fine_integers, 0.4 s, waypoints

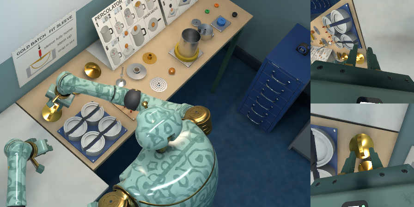R 658 13 892, 26 19 -95, 88 36 31, 36. L 500 199 950, 0 -57 -82, 48 72 -50, 24. Base. Camera -170 637 2559, 26 -48 -84, -76 -64 13
65764,1331,89239,16513,24959,4637,3590,49955,19890,94987,7132,27710,-8649,2418,0,0,0

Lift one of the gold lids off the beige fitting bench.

66594,1942,84403,16692,24965,4514,3590,50003,19900,94933,7128,27714,-8653,2418,11,13,0
